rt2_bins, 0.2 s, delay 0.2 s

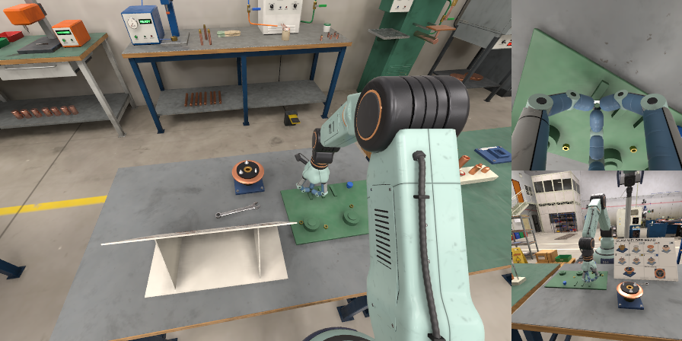R 509 -110 897, 1 0 -100, -2 -100 0, 10, tips 0 -13 133, 11 7 132, -12 7 132. Base. Camera 50 195 1551, 67 -13 -73, -18 -98 0

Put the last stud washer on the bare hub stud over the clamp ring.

0 139 150 156 127 107 141 255 128 128 128 128 128 128 128 128 128 128 128 128
